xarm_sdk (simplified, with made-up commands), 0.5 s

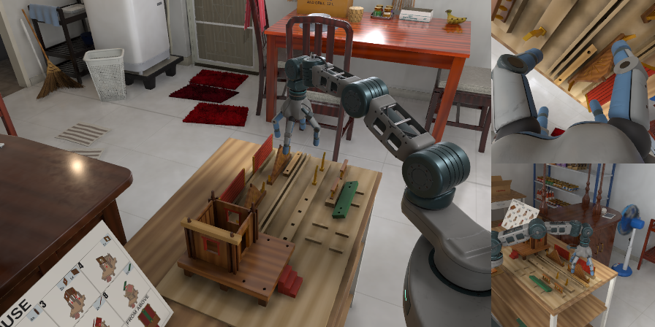R 592 -455 133, 0 0 -100, 100 -6 0, 124, tips 0 -79 157, 94 0 157, 0 64 158, -94 0 157. Base. Camera 290 747 870, 31 -76 -57, -93 -37 -2
arm.set_servo_cartesian([591.5, -455.3, 132.6, 179.9, -0.1, 86.3])
arm.set_gripper_position(658)
arm.move_thumb(0.0, -78.8, 157.3)
arm.move_index(94.1, 0.0, 157.4)
arm.move_middle(0.0, 64.3, 157.8)
arm.move_ring(-93.9, 0.0, 157.3)
base.move(0.0, 0.0, 0.0)

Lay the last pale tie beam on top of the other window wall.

arm.set_servo_cartesian([592.8, -455.5, 87.2, 179.9, -0.1, 86.3])
arm.set_gripper_position(655)
arm.move_thumb(0.0, -78.6, 157.4)
arm.move_index(93.7, 0.0, 157.5)
arm.move_middle(0.0, 64.0, 157.9)
arm.move_ring(-93.5, 0.0, 157.5)
base.move(0.1, 0.0, 0.0)
